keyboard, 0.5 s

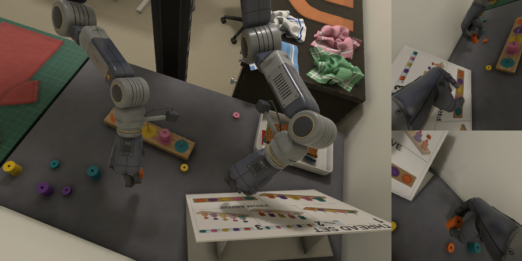R -106 647 222, 0 100 -4, -8 -4 -100, 23, tips 15 26 124, 23 64 125, 6 65 125, -10 42 56, -22 42 51. L 163 593 200, 3 99 10, 84 -8 53, 14, tips 15 -26 125, 15 -67 125, 6 -43 74, -10 -40 66, -21 -39 59. Base. Camera 740, 8 87 49, 100 -9 0

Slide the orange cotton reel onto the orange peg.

R> a3 r6 w7 x15
